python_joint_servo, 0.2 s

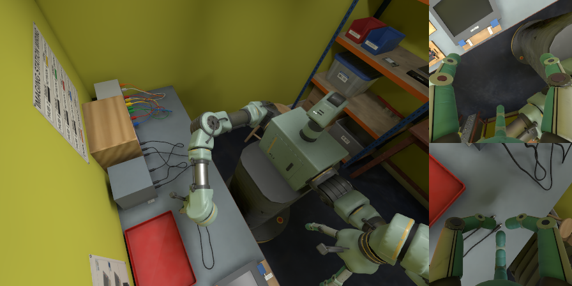R joints 112 -1 -115 73 -111 124 11, 509 -47 895, -6 -44 -89, -97 -18 16, 18, tips 0 -17 132, 15 9 132, -15 9 133. L joints 154 63 -102 115 -114 161 -101, 270 336 1125, 0 0 -100, 0 -100 0, 142, tips 0 82 147, 71 -41 147, -71 -41 147. Torso joints 222. Base. Camera 620 194 1714, -34 -45 -82, -87 49 9
right.servo_j([1.949, -0.023, -2.003, 1.275, -1.945, 2.159, 0.185])
right.gripper.move(0.018)
right.move_thumb(0.000, -0.017, 0.132)
right.move_index(0.015, 0.009, 0.132)
right.move_middle(-0.015, 0.009, 0.133)
left.servo_j([2.690, 1.100, -1.789, 1.999, -1.990, 2.805, -1.764])
left.gripper.move(0.142)
left.move_thumb(0.000, 0.082, 0.147)
left.move_index(0.071, -0.041, 0.147)
left.move_middle(-0.071, -0.041, 0.147)
torso.move(0.222)
base.move(0.000, 0.000, 0.000)

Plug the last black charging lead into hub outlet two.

right.servo_j([1.900, -0.179, -2.105, 1.070, -1.914, 2.237, 0.008])
right.gripper.move(0.019)
right.move_thumb(0.000, -0.018, 0.133)
right.move_index(0.016, 0.009, 0.132)
right.move_middle(-0.014, 0.009, 0.133)
left.servo_j([2.688, 1.099, -1.786, 1.999, -1.988, 2.805, -1.762])
